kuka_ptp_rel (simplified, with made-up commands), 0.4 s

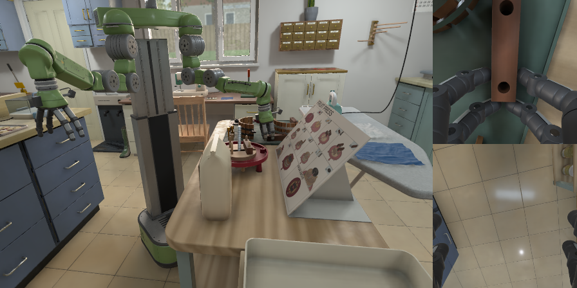R joints 48 4 84 30 106 164 25, 393 -547 216, 0 0 -100, 84 55 0, 126, tips 18 -74 147, 18 74 147, -18 74 147, -18 -74 147. L joints 13 -5 82 12 23 -98 164, 555 335 29, 9 14 -99, 83 -56 0, 23, tips 18 18 147, 18 -20 147, -18 -11 146, -18 8 147. Torso joints 810. Base. Camera 1333 -580 462, -75 55 -37, 60 80 -3

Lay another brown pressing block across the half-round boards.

L: GRIP(0.0)
L: SET_thumb({thumb_x 0.0, thumb_y -21.6, thumb_z -9.9})
L: SET_index({index_x 0.0, index_y 28.3, index_z -13.5})
L: SET_middle({middle_x 0.0, middle_y 28.8, middle_z -16.8})
L: SET_ring({ring_x 0.0, ring_y -29.5, ring_z -18.4})
